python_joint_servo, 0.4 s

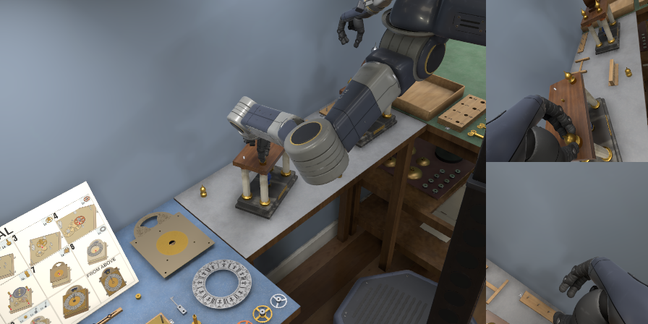R joints 75 85 -106 120 42 -62 70, 443 -282 1134, 0 -1 -100, 98 -18 1, 28, tips 15 25 125, 24 68 125, 6 68 125, -10 40 66, -21 39 59. L joints 77 73 -111 94 103 -46 -57, 422 259 1038, 0 0 -100, -46 89 0, 11, tips 17 -35 124, 23 -61 124, 7 -61 124, -10 -41 57, -22 -41 52. Torso joints 795. Base. Camera -210 1108 1889, 49 -60 -63, -80 -59 -7
right.servo_j([1.308, 1.480, -1.849, 2.096, 0.728, -1.084, 1.219])
right.gripper.move(0.028)
right.move_thumb(0.015, 0.025, 0.125)
right.move_index(0.024, 0.068, 0.125)
right.move_middle(0.006, 0.068, 0.125)
right.move_ring(-0.010, 0.040, 0.066)
right.move_little(-0.021, 0.039, 0.059)
left.servo_j([1.350, 1.274, -1.935, 1.642, 1.794, -0.803, -1.002])
left.gripper.move(0.011)
left.move_thumb(0.017, -0.035, 0.124)
left.move_index(0.023, -0.061, 0.124)
left.move_middle(0.007, -0.061, 0.124)
left.move_ring(-0.010, -0.041, 0.057)
left.move_little(-0.022, -0.041, 0.052)
torso.move(0.795)
base.move(0.000, 0.000, 0.000)

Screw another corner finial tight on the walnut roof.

right.servo_j([1.308, 1.479, -1.850, 2.095, 0.727, -1.082, 1.219])
right.move_thumb(0.015, 0.026, 0.125)
left.servo_j([1.052, 1.259, -1.797, 1.301, 1.982, -1.355, -1.781])
left.gripper.move(0.000)
left.move_thumb(0.016, -0.046, 0.120)
left.move_index(0.022, -0.056, 0.123)
left.move_middle(0.006, -0.054, 0.121)
left.move_ring(-0.010, -0.043, 0.056)
left.move_little(-0.021, -0.042, 0.051)
